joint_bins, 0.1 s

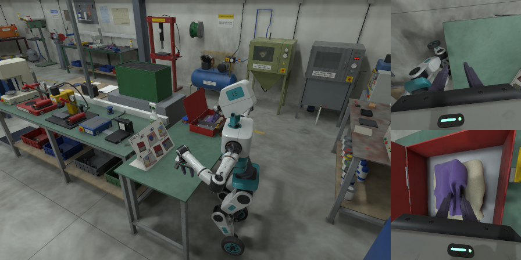R joints 80 102 -91 82 -96 57 -85, 360 -741 47, 33 -27 -90, -86 31 -41, 30. L joints 96 86 -81 120 -66 95 -62, 329 323 150, -5 -29 -95, 99 -17 0, 50. Torso joints 317. Base. Camera -59 1495 1219, 24 -83 -50, -96 -27 0

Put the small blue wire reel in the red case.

134 131 129 131 127 136 127 60 128 128 128 128 128 127 128 99 129 128 128 128
